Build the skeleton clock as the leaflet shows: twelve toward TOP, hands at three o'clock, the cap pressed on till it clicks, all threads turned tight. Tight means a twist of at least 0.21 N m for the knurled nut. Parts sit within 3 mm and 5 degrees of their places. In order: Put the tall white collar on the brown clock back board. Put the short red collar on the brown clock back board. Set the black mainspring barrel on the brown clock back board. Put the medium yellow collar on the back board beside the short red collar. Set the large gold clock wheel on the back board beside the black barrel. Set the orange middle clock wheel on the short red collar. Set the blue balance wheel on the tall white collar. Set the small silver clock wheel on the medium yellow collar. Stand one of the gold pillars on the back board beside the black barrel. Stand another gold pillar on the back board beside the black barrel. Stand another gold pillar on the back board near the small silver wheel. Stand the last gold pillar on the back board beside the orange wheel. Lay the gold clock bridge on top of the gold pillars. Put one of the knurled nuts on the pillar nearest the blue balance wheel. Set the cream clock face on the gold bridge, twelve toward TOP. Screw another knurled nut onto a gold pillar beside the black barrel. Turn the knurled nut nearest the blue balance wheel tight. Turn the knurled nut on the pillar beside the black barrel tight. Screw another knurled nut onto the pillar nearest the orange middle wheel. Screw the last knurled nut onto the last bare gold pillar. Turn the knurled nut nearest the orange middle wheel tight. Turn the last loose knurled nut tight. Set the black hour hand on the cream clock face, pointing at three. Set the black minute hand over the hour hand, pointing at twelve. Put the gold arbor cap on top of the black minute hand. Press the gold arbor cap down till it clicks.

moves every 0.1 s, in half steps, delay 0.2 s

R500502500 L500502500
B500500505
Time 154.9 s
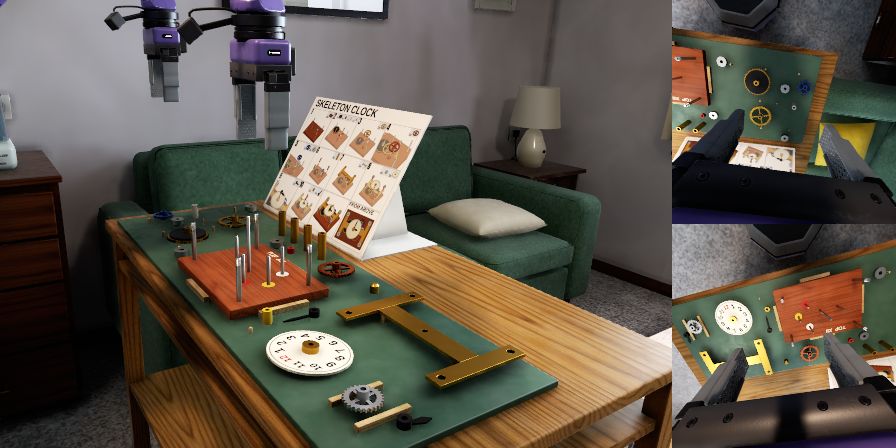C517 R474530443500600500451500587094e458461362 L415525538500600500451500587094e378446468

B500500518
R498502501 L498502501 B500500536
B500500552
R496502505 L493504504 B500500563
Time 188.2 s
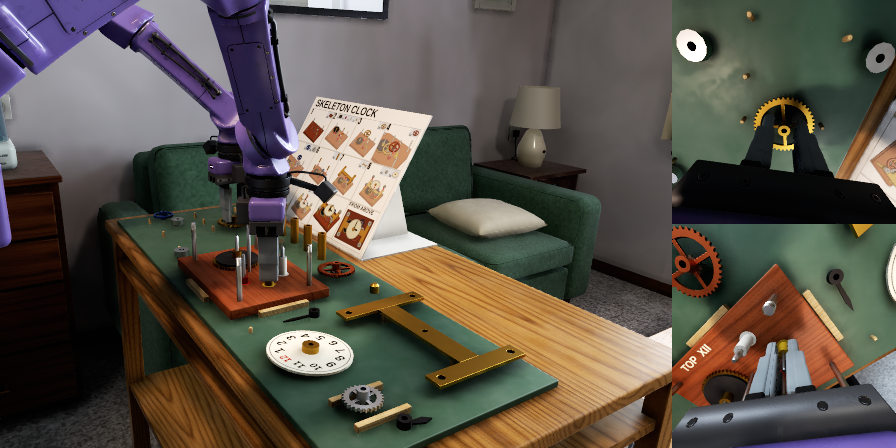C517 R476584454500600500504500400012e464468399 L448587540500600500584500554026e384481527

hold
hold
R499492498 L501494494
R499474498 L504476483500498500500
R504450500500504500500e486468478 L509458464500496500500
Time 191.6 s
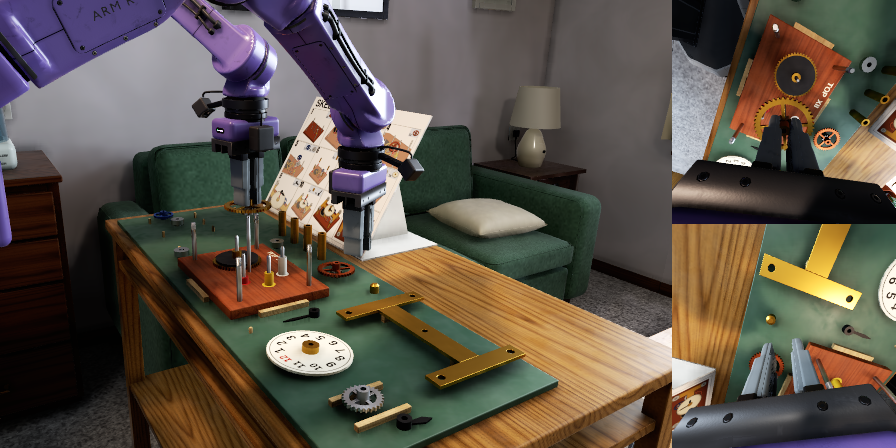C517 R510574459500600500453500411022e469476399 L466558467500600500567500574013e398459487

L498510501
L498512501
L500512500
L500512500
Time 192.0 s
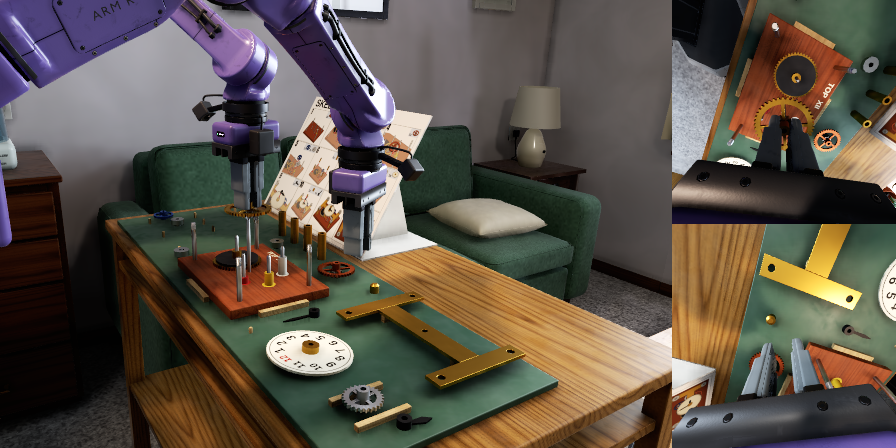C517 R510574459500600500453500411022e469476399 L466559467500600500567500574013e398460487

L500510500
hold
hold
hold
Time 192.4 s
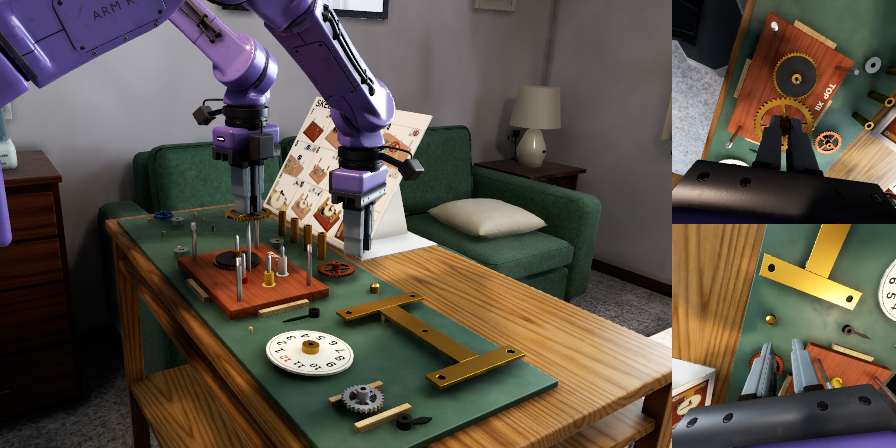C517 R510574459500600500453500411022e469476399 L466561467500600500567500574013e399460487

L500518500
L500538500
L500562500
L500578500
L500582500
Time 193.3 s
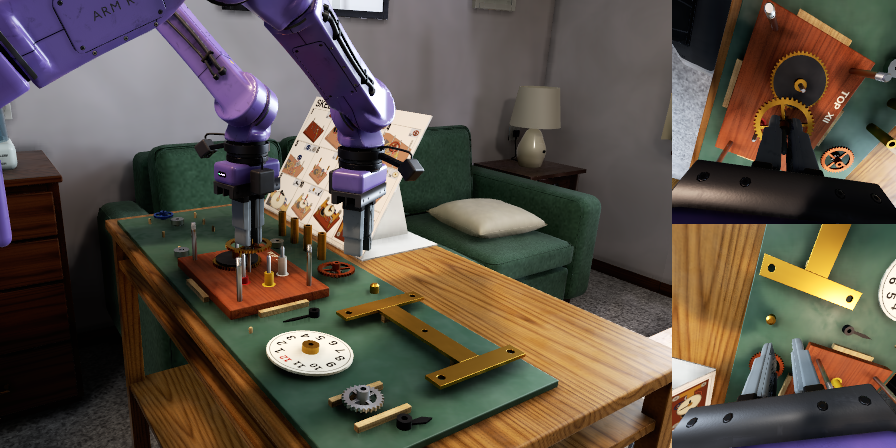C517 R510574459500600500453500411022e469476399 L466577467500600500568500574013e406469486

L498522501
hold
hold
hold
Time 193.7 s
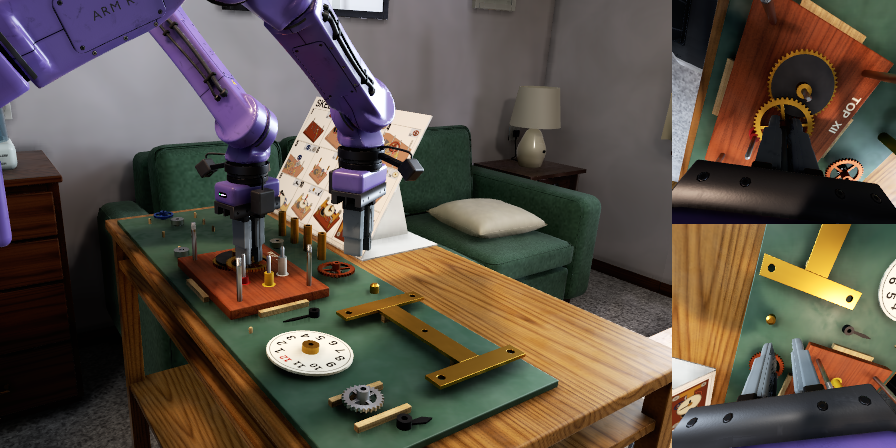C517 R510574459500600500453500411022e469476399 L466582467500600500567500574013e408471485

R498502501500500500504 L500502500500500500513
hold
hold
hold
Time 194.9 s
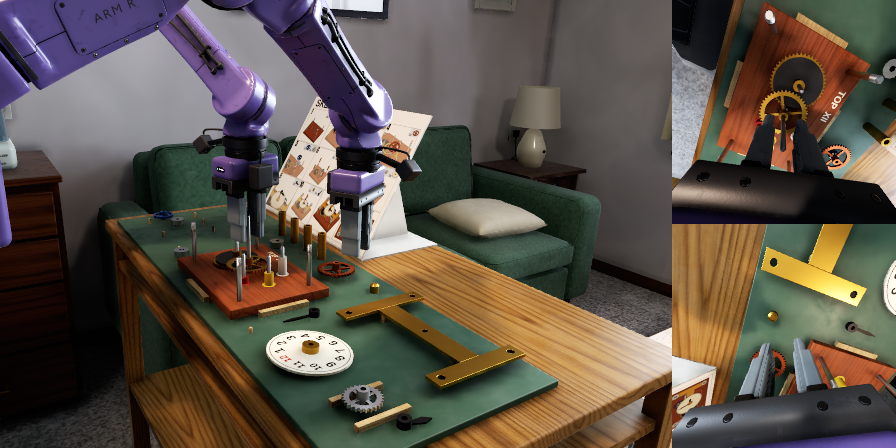C517 R509575461500600500453500411026e469477400 L465570468500600500568500574026e403465486

R470534563 L429500602498508501500
R474538553 L422524614499510503500
R481540542 L420536615501510502500e441494576
R490540525 L420536615501510502500
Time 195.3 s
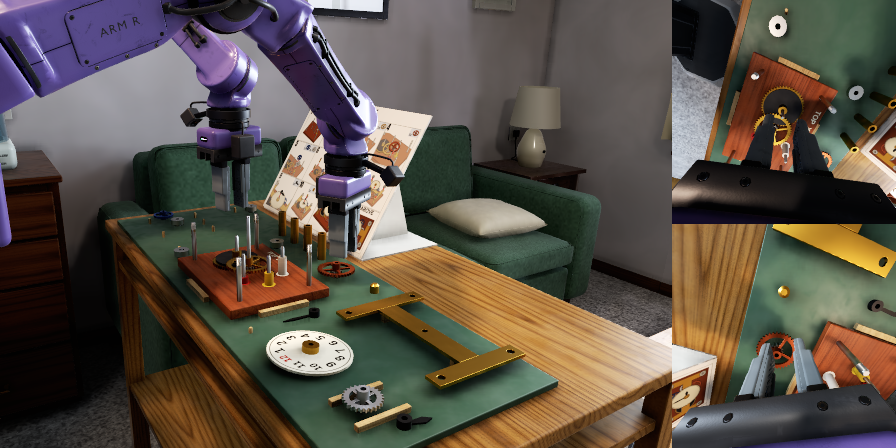C517 R504579471500600499453500412026e468483407 L456563481501600500571500571026e393458495

R496536512 L418538616500510500500
R498528504 L418536616500510500500
R500520500 L418538616500510500500
L418538616501510502500
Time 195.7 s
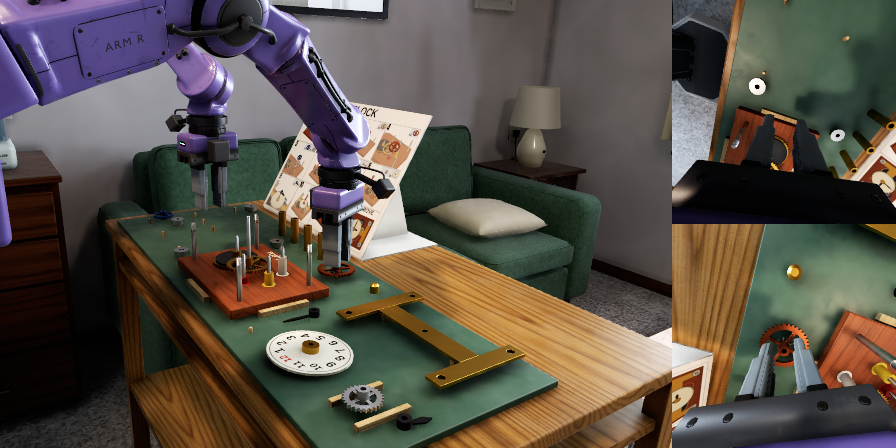C517 R502586475500600500453500412026e467489412 L441570503500600499575500566026e381458510

L418538616501510502500
L418536616503510501500
L420536615502510499500e422526557
L420536615503510501500e420532554
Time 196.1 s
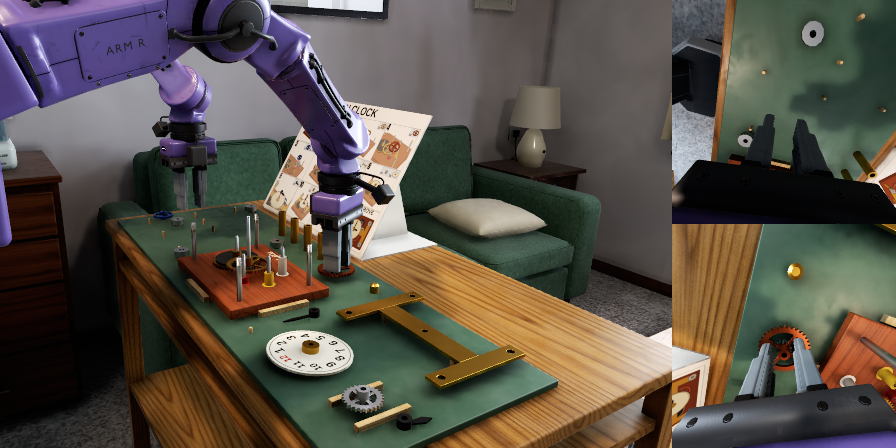C517 R502587475500600500453500412026e467490412 L428576522500600499579500561026e370461520

L420536615501510502500e421536551
L424536610501510502500
L431532598500510500500
R500502500 L446526580
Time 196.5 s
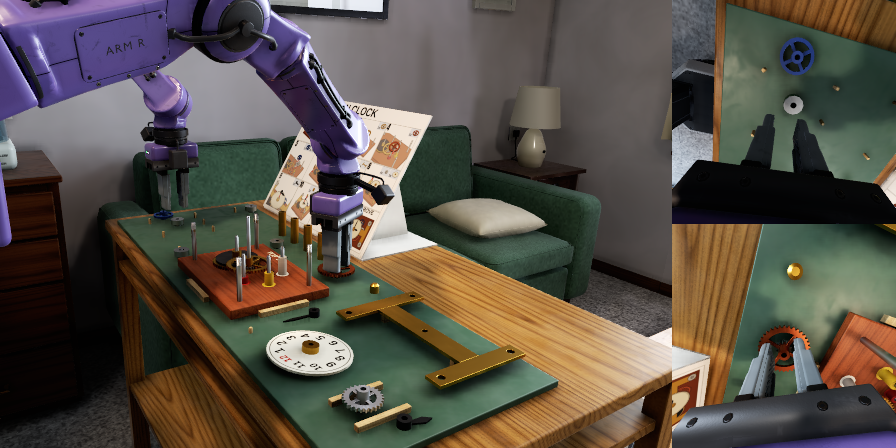C517 R502587475500600500453500411026e467490412 L415581540500600499582500557026e357467529

L461518559503506501500
L477512535
hold
L496504505500500500500
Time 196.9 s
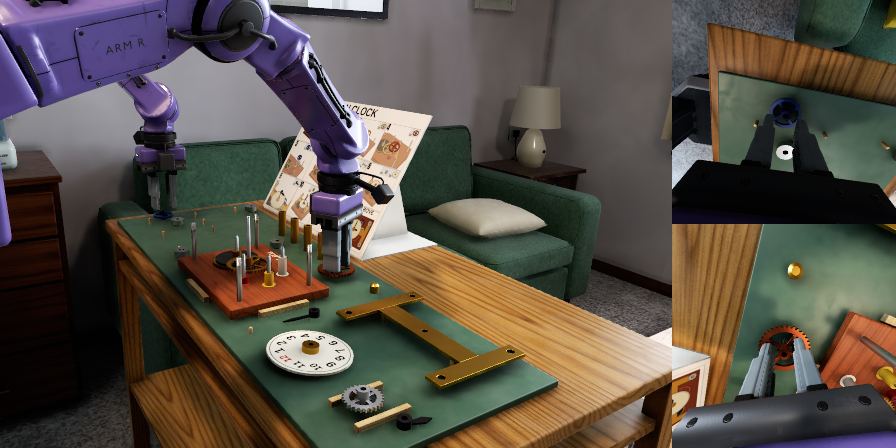C517 R502587475500600500453500411026e467490412 L407584552500600500584500553026e351471533

hold
hold
hold
R500502500500500500474
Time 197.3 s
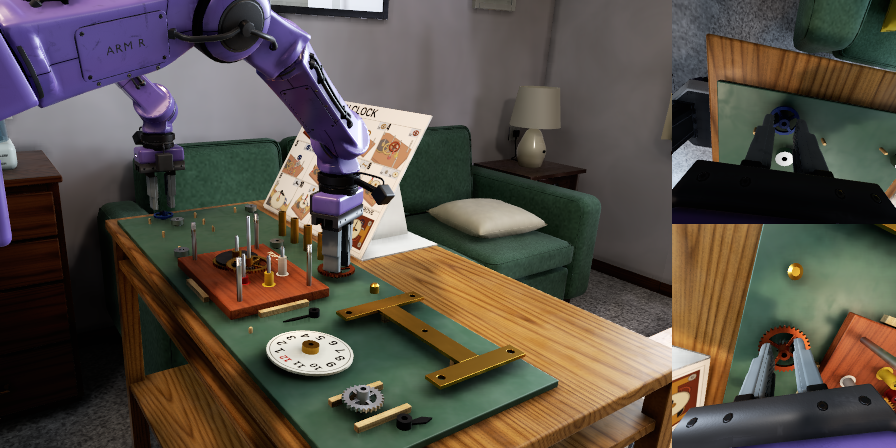C517 R502587475500600500453500412026e467490412 L407585552500600500585500553026e350472533

hold
hold
hold
R496492498 L500504500
R490472495 L502510499
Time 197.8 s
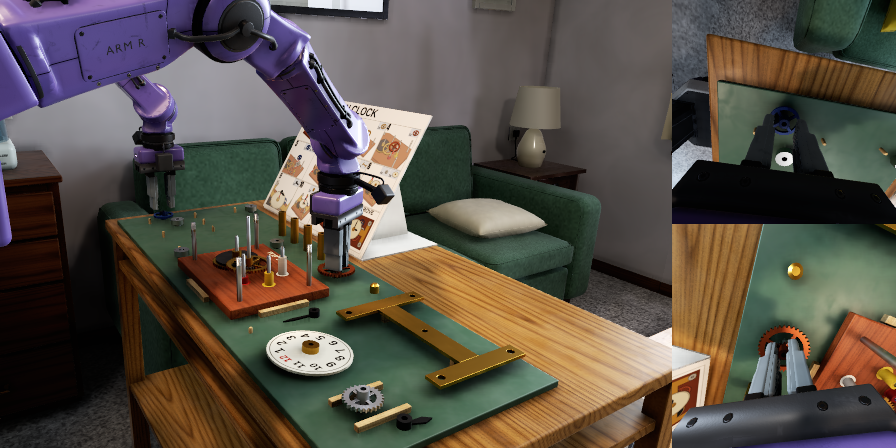C517 R502587475500600500453500411013e467490412 L407585552500600500585500553026e350472533

R477446489e485438483 L502514499
R459424478e476412472 L502518499
R440410467e469394461 L500518500
R423402458e460386450 L500516500
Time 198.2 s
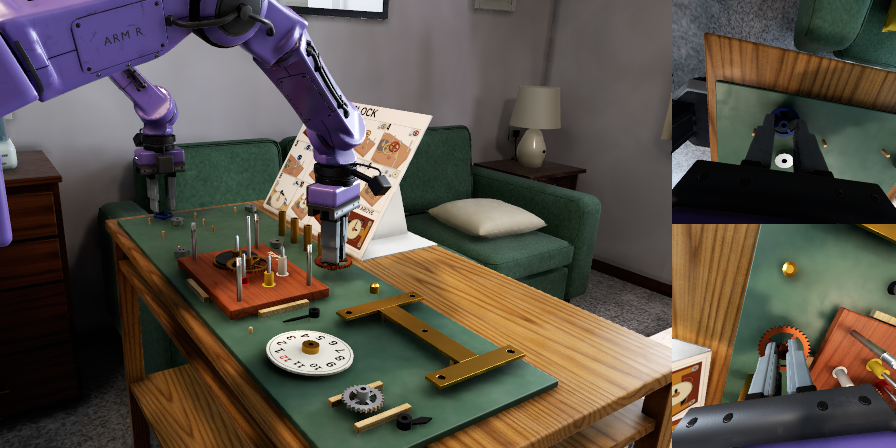C517 R499580473501600500453500411013e465482410 L407586552500600500584500553026e351472533

R411402451e453386442
R402408447e446392439
R394422443e442402437
R386444441
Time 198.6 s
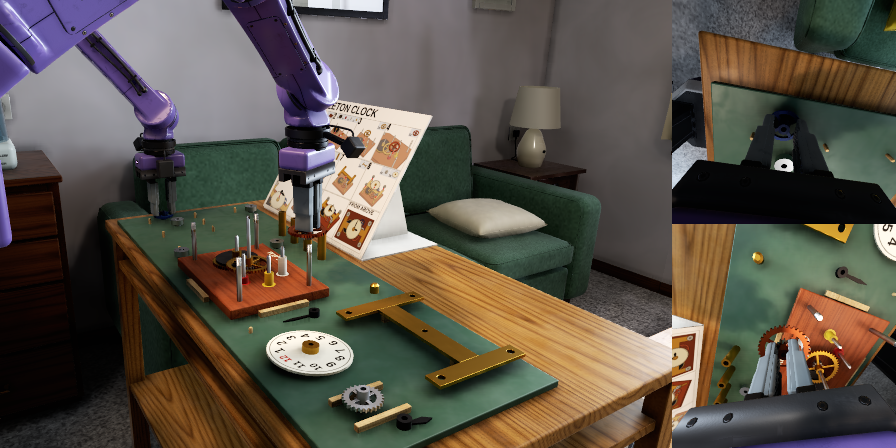C517 R486564466501600500453501412013e458464401 L407588552500600500584500553026e352473534

R396482444e468446444
R419532456
R448564473499500503500
R473572486
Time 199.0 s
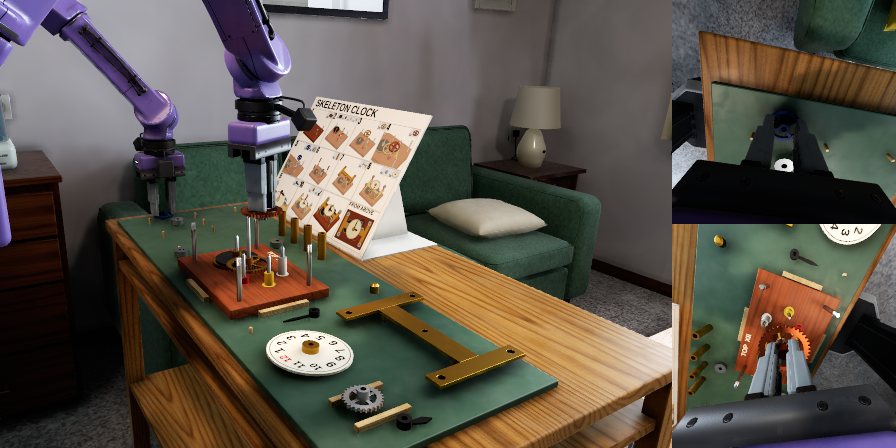C517 R469559457501600500453501412013e452454393 L407588552500600500585500553026e352473534

R487556494 L500504500
R493532497
hold
hold
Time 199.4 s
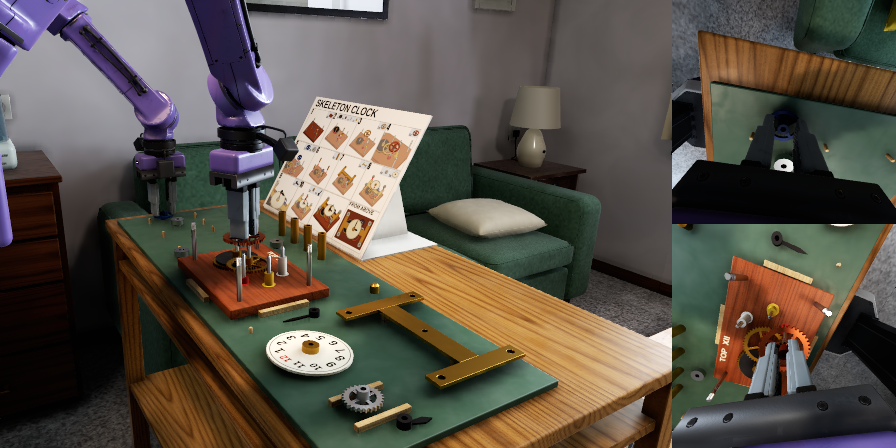C517 R466568456500600500453500412013e454456395 L407588552500600500585500553026e352473534

hold
hold
R500504500
R500506500
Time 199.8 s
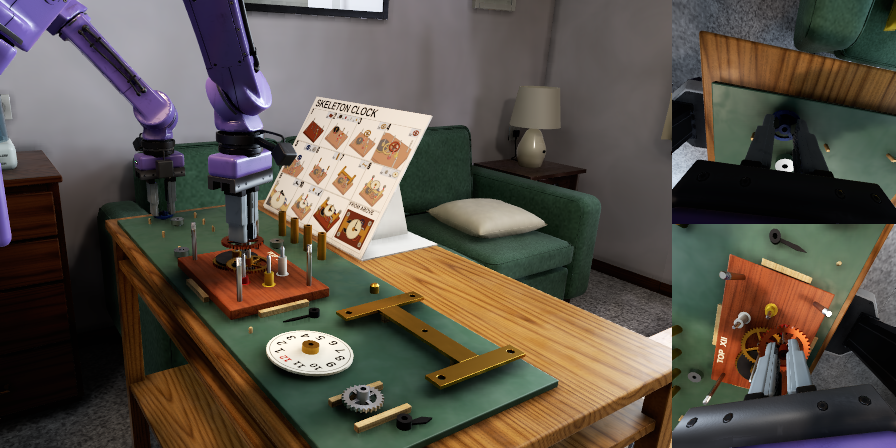C517 R466569456500600500453500412013e454457396 L407588552500600500585500553026e352473534

R500508500
R500510500
R500510500
R500510500
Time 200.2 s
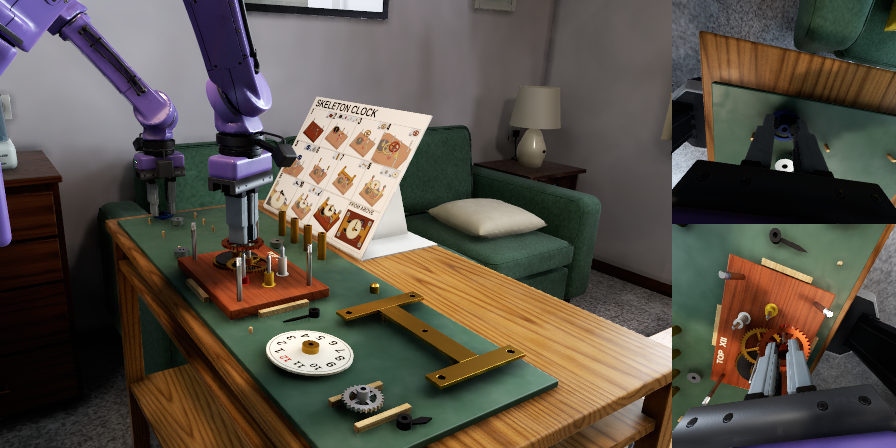C517 R466569456500600500453500411013e454457396 L407588552500600500585500553026e352473534

R500510500
R500512500
R500512500
R500514500
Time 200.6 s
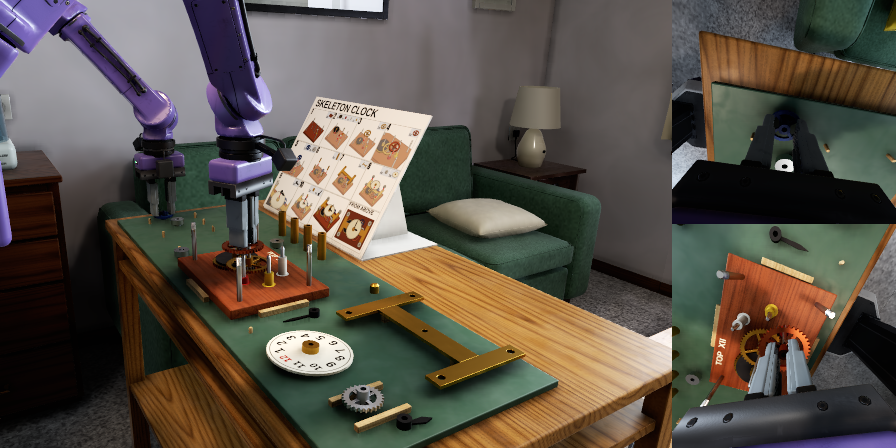C517 R466571456500600500453500412013e455458397 L407588552500600500585500553026e352473534

R500516500
R500516500
R500516500
R500516500
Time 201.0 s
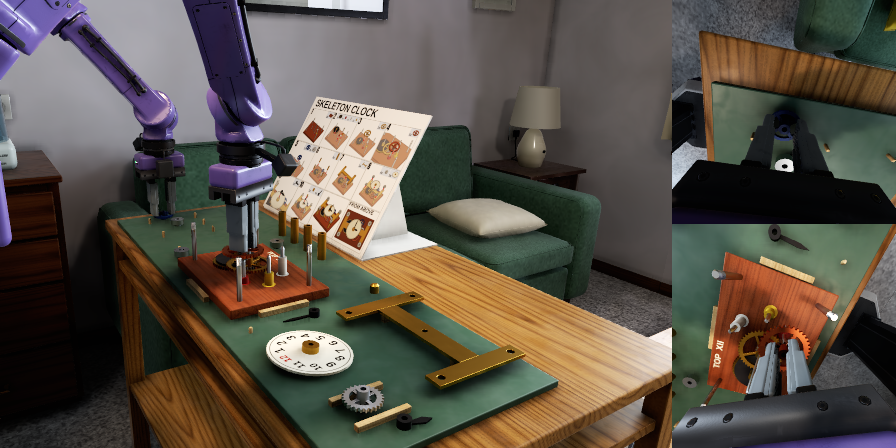C517 R466573456500600500453500412013e455459398 L407588552500600500585500553026e352473534

R500518500
R500518500
R500516500
R500516500
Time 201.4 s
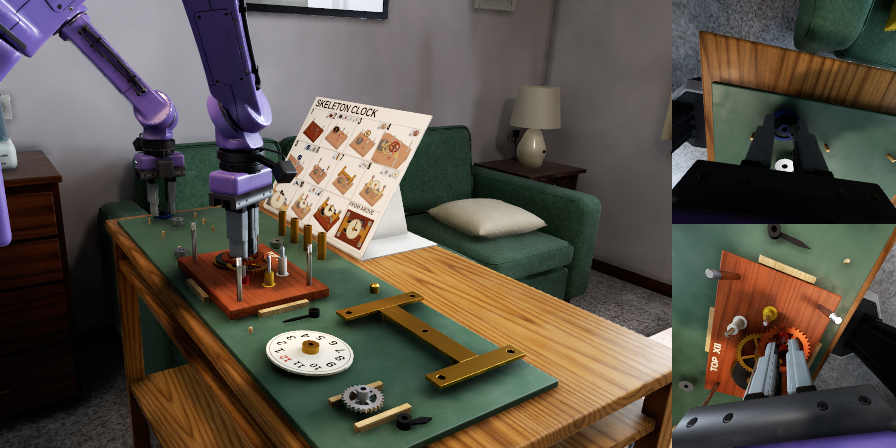C517 R466576456500600500453500411013e456460399 L407588552500600500585500553026e352473534

R500516500
R500518500
R500518500
R500516500
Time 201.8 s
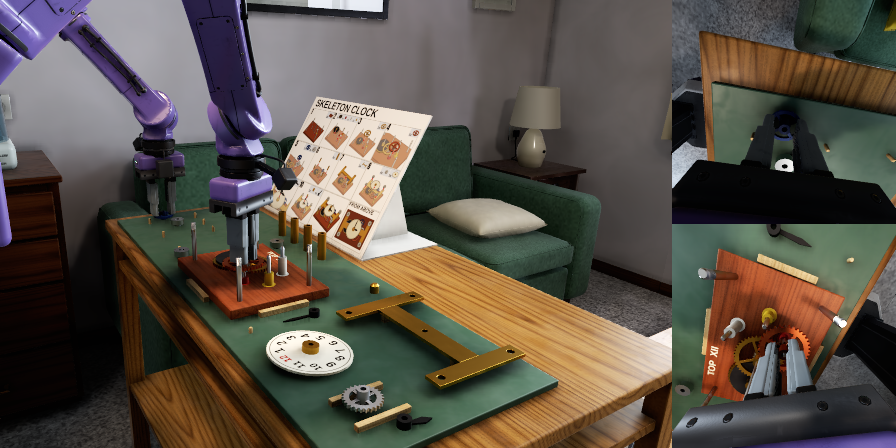C517 R466578456500600500453500412013e456461400 L407588552500600500584500553026e352473534

R500514500
hold
hold
hold
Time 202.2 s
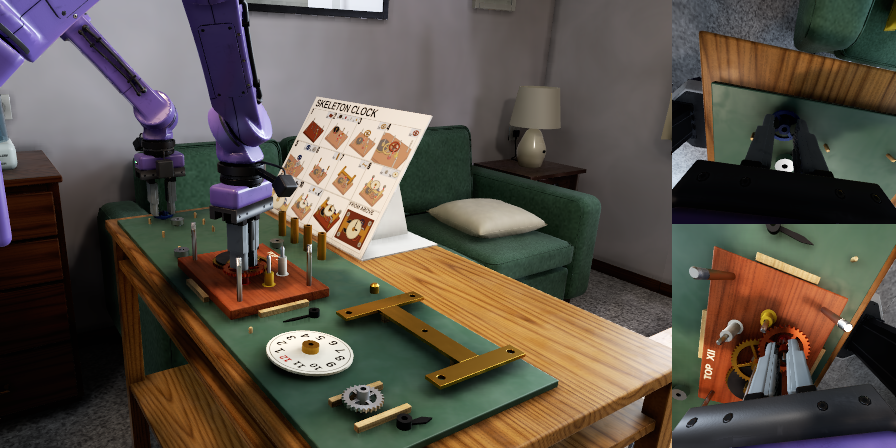C517 R466580456500600500453500411013e457463401 L407588552500600500585500553026e352473534

hold
R500504500500500500513 L500502500500500500474
hold
hold
hold
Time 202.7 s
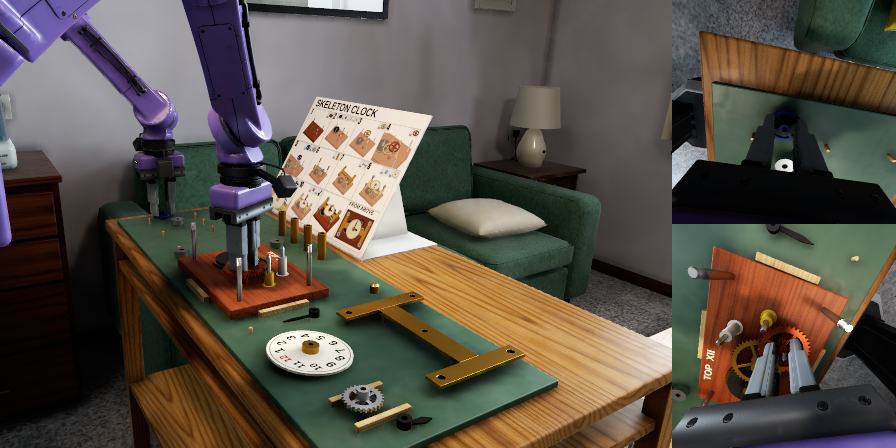C517 R466580456500600500453500411026e457463402 L407588552500600500585500553013e352473534

R499498498 L502500499
R502482496 L507484493
R505462490 L516468481
R517444471 L535454457
R529438447 L552452435
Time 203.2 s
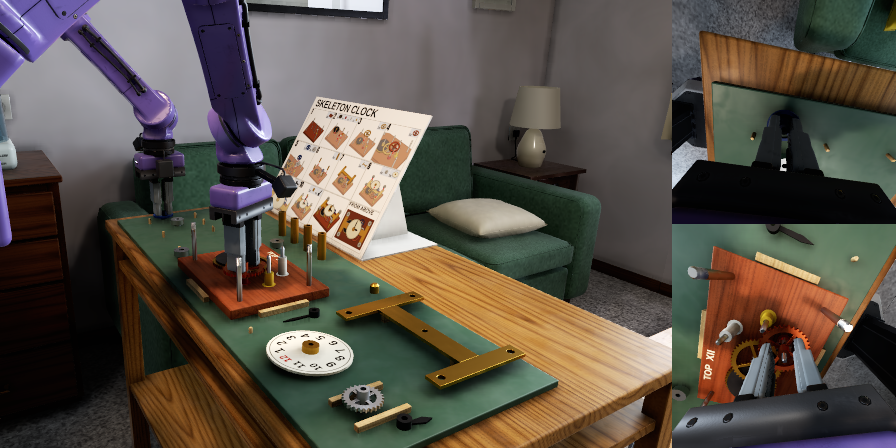C517 R466579456500600500453500412026e456461400 L407587552500600500584500554013e352472533

R545450421e499458414 L570456415e546462467
R556470400e504466411 L580464404e556466466
R563496389 L584468397e563470461
R564514386 L586470396e567472456
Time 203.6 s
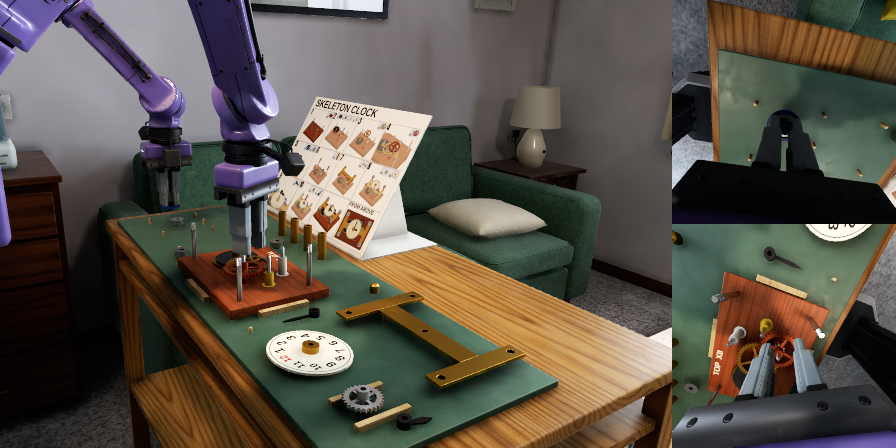C517 R471569447500600500453500412026e457455388 L416579542500600500584500554013e359466528

R565526385 L587470393e568474454
R565530385 L587470393e567478452
R565532385 L587470393e566482450
R565532385 L588470395e565486449
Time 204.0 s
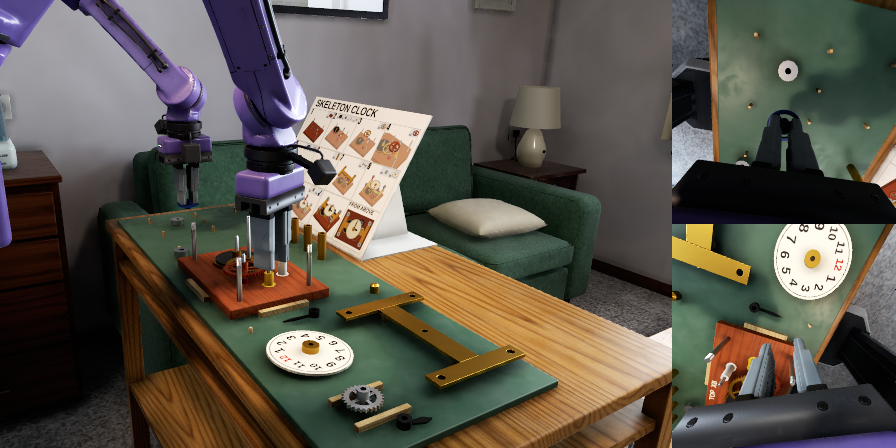C517 R482571428500600501453500411026e460455375 L430574525500600500584500553013e371462521

R564532386 L588470395e564490444
R564532386 L588470395e563494442
R564532386 L587470393e562498441
R564530386 L587472393e562502441
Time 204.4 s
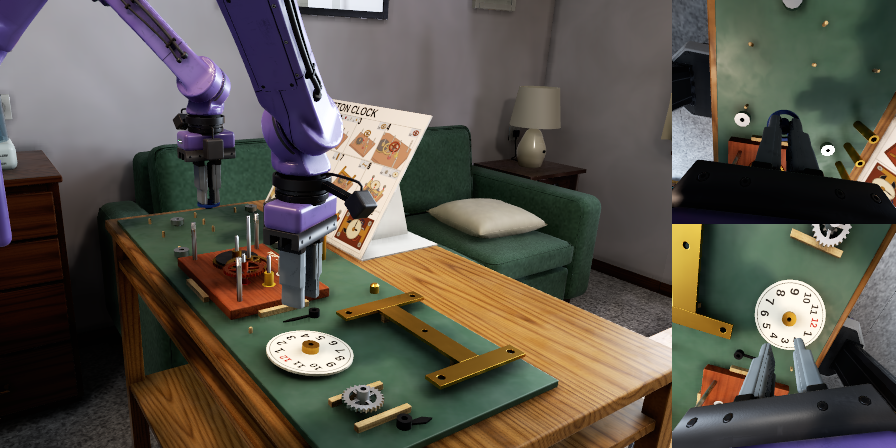C517 R492576410500600501453500411026e464458363 L445568508500600500584500554013e382460512

R561528392 L587484393500500500500e566512439
R555526403 L587498393
R545522423 L587510393
R533518442 L588518395
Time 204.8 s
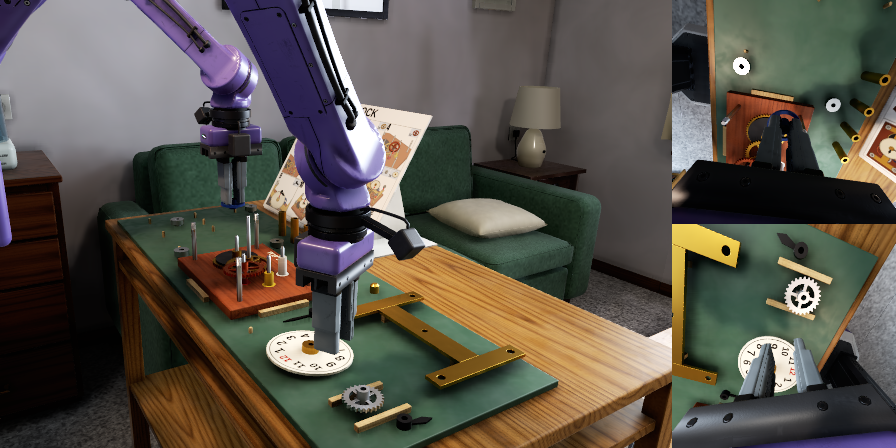C517 R502580394500600501453500411026e466461354 L457564492500600500584500554013e391461504

R520512467 L582522400
L574524410
R504502495 L557524432
L539522453
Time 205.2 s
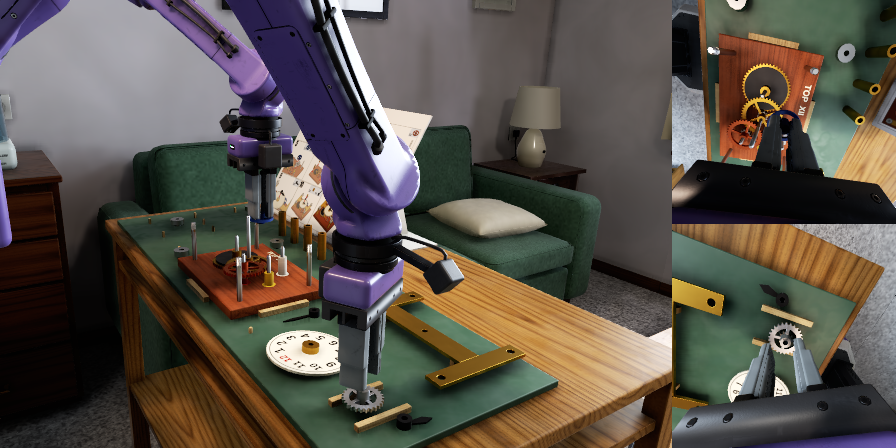C517 R508583383500600500454500411026e467464348 L473567473499600500584501554013e406470490

L522516475
R498502501
hold
hold
